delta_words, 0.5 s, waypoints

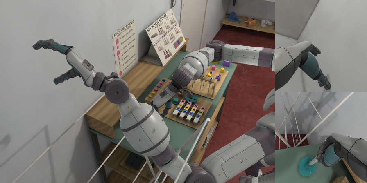R 94 960 905, 1 100 0, -97 1 -25, 8, tips 21 45 152, 33 72 153, 9 76 153. L -318 455 685, -97 18 16, 17 98 -10, 119, tips 21 14 152, 30 -130 154, 6 -130 154. Camera 1158, -2 65 76, 100 4 0

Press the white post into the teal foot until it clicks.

R left 1 down 16 tipaway 0 close 8t501501500i500502501m500498500 L left 1 down 1i500500500m500500500
